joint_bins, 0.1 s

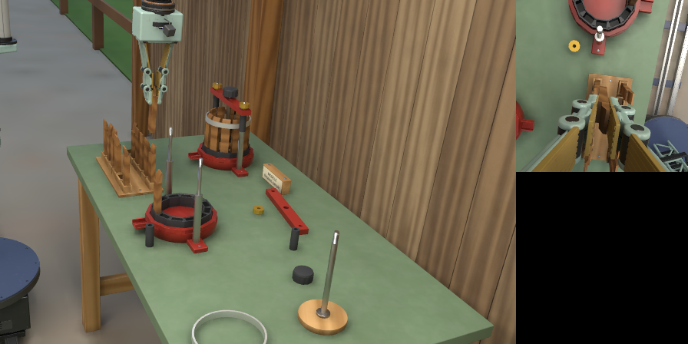R joints -23 36 109 0 37 46, 686 278 311, -2 -1 -100, -39 -92 2, 13. Torso joints 239. Base. Camera 1955 -819 832, -57 72 -40, 76 65 9

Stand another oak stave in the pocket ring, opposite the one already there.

130 134 115 128 134 126 0 128 128 128 128
